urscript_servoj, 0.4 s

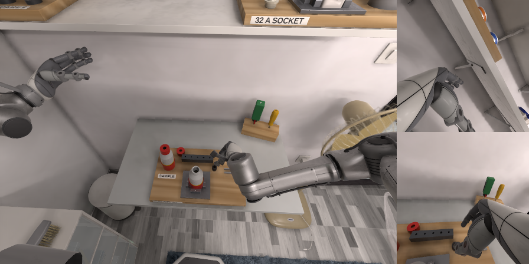R joints 58 39 -105 114 0 -71 150, 546 -32 159, 16 42 -90, 93 -36 0, 25, tips 14 21 134, 17 77 135, 7 47 80, -11 43 71. L joints -58 128 16 121 104 61 86, 584 396 541, 43 -90 10, -90 -43 -3, 104, tips 9 10 133, 25 -112 135, 7 -113 135, -11 -113 131. Torso joints 919. Camera 132 10 818, 64 7 -77, 11 -99 0
servoj([1.0061, 0.6856, -1.8296, 1.9868, 0.0071, -1.2475, 2.6165]) # right
rq_move(194) # right
set_thumb([0.014, 0.021, 0.134]) # right
set_index([0.017, 0.077, 0.135]) # right
set_middle([0.007, 0.047, 0.080]) # right
set_ring([-0.011, 0.043, 0.071]) # right
servoj([-1.0052, 2.2331, 0.2766, 2.1121, 1.8163, 1.0579, 1.5053]) # left
rq_move(0) # left
set_thumb([0.009, 0.010, 0.133]) # left
set_index([0.025, -0.112, 0.135]) # left
set_middle([0.007, -0.113, 0.135]) # left
set_ring([-0.011, -0.113, 0.131]) # left
set_torso([0.919])

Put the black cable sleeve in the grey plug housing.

servoj([0.7153, 0.7106, -1.6400, 1.7445, -0.3263, -0.8846, 2.6184]) # right
rq_move(233) # right
set_thumb([0.015, 0.035, 0.132]) # right
set_index([0.018, 0.064, 0.133]) # right
set_middle([0.007, 0.047, 0.077]) # right
set_ring([-0.010, 0.043, 0.068]) # right
servoj([-1.0015, 2.2311, 0.2752, 2.1123, 1.8154, 1.0558, 1.5067]) # left
set_torso([0.918])
